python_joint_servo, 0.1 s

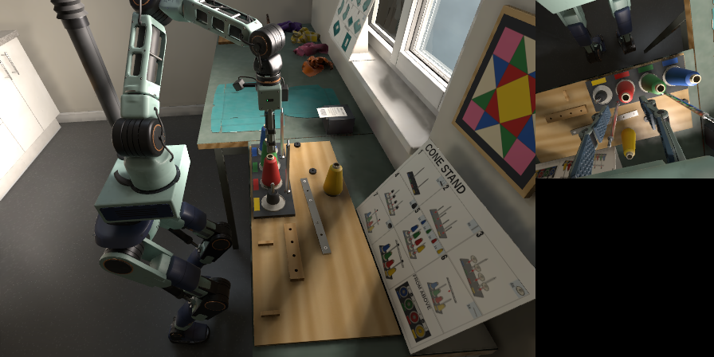R joints -82 42 -103 119 42 77 -36, 387 44 211, 0 0 -100, 0 100 0, 64. Torso joints 277. Base. Camera 352 -696 727, 2 74 -67, 100 -6 -3
arm.servo_j([-1.439, 0.732, -1.794, 2.070, 0.736, 1.345, -0.630])
arm.gripper.move(0.064)
torso.move(0.277)
base.move(0.000, 0.000, 0.000)

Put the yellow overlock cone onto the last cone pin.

arm.servo_j([-1.331, 0.690, -1.771, 1.954, 0.686, 1.406, -0.635])
